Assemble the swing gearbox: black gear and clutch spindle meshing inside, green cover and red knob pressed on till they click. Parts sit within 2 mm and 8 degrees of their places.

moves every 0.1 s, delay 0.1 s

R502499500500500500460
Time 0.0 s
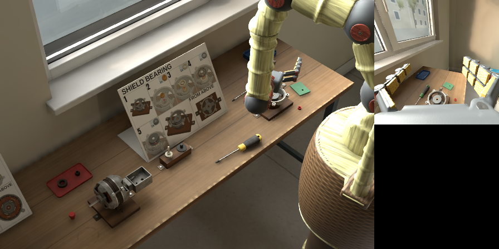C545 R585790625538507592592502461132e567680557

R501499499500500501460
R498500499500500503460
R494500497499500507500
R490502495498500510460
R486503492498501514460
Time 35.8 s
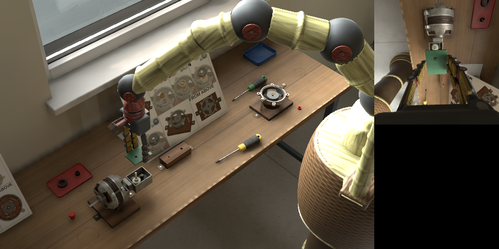C545 R463822538501600500433501574055e545685528

R501520500
R500512500
R502508500500500501500
hold
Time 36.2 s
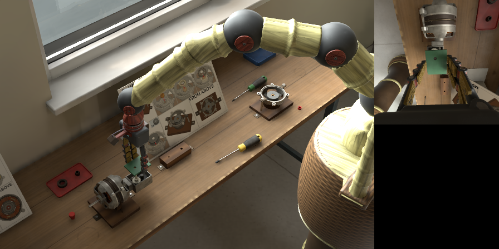C545 R462832537501600501433500575055e541692528

hold
hold
Re492505502
hold
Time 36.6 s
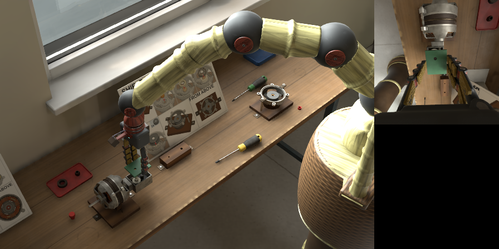C545 R462834537500600501434499575055e541693528

hold
R501499500
R501501499
R502503499
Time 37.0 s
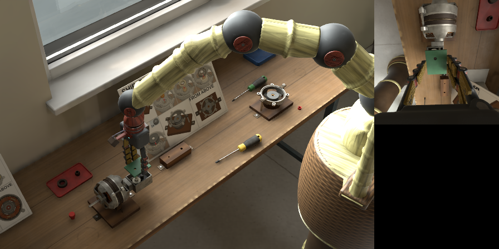C545 R462834537500600501434499575055e541693528

R502504498
R501503498
R501503499
R501503500
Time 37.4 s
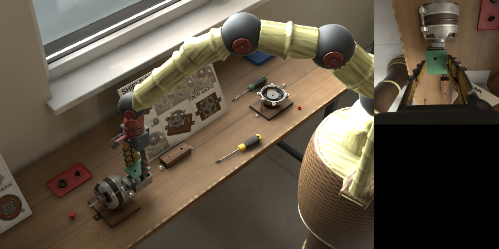C545 R462836536500600501434499575055e540694528

R502504501
R502504501
R502504500
R502504500
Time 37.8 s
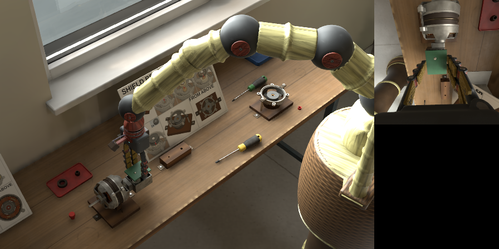C545 R462838537500600501434499575055e539696528

R502504500
R502504500
R501504500
R501504500
